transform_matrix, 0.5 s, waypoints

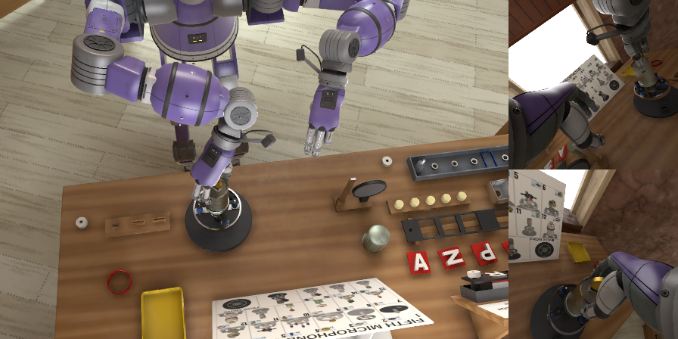R 540 -12 200, 0 0 -100, 63 -78 0, 47, tips 15 14 124, 24 76 125, 6 75 125, -10 42 56. L 473 230 243, 20 -8 -98, -91 35 -21, 46, tips 15 -16 124, 24 -77 125, 6 -77 125, -10 -40 66. Base. Camera 988 -22 1147, -45 10 -89, 17 99 3
right matrix: 0.778 0.629 0.003 0.540 0.629 -0.778 0.004 -0.012 0.005 -0.001 -1.000 0.200; gripper: 0.047; thumb: 0.015 0.014 0.124; index: 0.024 0.076 0.125; middle: 0.006 0.075 0.125; ring: -0.010 0.042 0.056
left matrix: -0.354 -0.915 0.195 0.473 -0.935 0.346 -0.076 0.230 0.002 -0.209 -0.978 0.243; gripper: 0.046; thumb: 0.015 -0.016 0.124; index: 0.024 -0.077 0.125; middle: 0.006 -0.077 0.125; ring: -0.010 -0.040 0.066
base: 0.000 0.000 0.000

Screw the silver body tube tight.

right matrix: 0.777 0.629 0.003 0.540 0.629 -0.777 -0.002 -0.012 0.001 0.003 -1.000 0.200; gripper: 0.032; thumb: 0.019 0.032 0.121; index: 0.023 0.066 0.124; middle: 0.006 0.067 0.123
left matrix: -0.363 -0.913 0.188 0.474 -0.932 0.356 -0.069 0.230 -0.004 -0.201 -0.980 0.242; gripper: 0.047; index: 0.024 -0.078 0.125
